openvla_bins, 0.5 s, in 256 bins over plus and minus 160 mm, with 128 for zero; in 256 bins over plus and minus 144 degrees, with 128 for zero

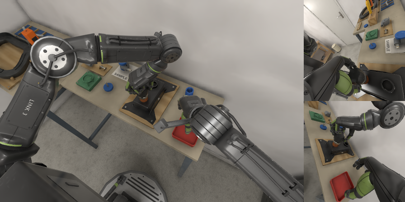R 113 59 548, 9 51 86, -8 -85 51, 76, tips 15 1 125, 24 93 126, 6 92 125, -10 40 66, -21 39 59. L -40 -50 647, 8 51 86, 99 -16 0, 48, tips 13 -16 124, 23 -80 126, 5 -79 125, -10 -43 56, -22 -42 51. Base. Camera 664, -8 -51 -85

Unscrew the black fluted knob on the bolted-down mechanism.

128 128 128 128 128 128 202 128 128 128 128 128 128 128 128 128 128 128 128 128 128 128 127 128 128 131 147 159 164 129 132 128 128 125 128 129 123 128 128 131 134 128 130 132 128 128 128
